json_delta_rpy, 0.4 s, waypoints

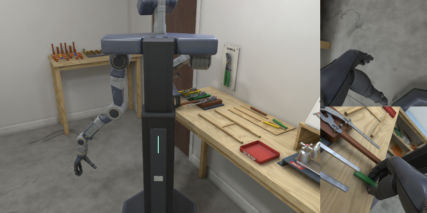R 325 -88 865, 0 0 -100, -85 -52 0, 16, tips 15 31 124, 24 63 126, 6 61 125, -10 40 66, -21 39 60. L 107 468 495, -9 -47 -88, -15 -87 48, 96, tips 15 12 123, 21 -106 124, 4 -106 125, -13 -107 122, -28 -104 102. Base. Camera -1357 -47 1612, 91 3 -41, 3 -100 0

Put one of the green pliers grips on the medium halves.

{"right": {"position": {"x": 1.4, "y": 0.0, "z": -2.4}, "rotation": {"roll": 0.2, "pitch": -0.2, "yaw": 0.0}, "grip": 0.00, "thumb": {"thumb_x": 0.1, "thumb_y": 3.6, "thumb_z": -0.5}, "index": {"index_x": -0.6, "index_y": -6.4, "index_z": -0.5}, "middle": {"middle_x": 0.1, "middle_y": -3.9, "middle_z": -0.3}, "ring": {"ring_x": -0.9, "ring_y": 0.0, "ring_z": -0.1}, "little": {"little_x": 0.3, "little_y": 0.0, "little_z": 0.4}}, "left": {"position": {"x": 0.3, "y": 0.1, "z": 0.1}}, "base": {"forward": 0.0, "left": 0.1, "turn_left": 0.0}}
